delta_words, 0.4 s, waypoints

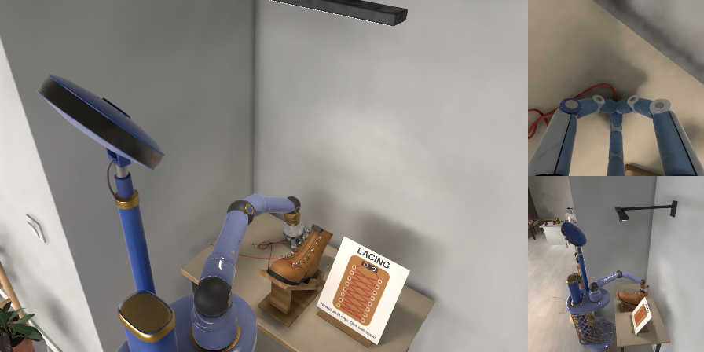R 170 1363 1421, 13 98 15, 79 -1 -61, 0, tips 0 -7 134, 5 4 134, -6 4 135. Base. Camera 2174, 1 57 82, 100 -2 0

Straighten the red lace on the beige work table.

Rt500506496i494495495m508495494
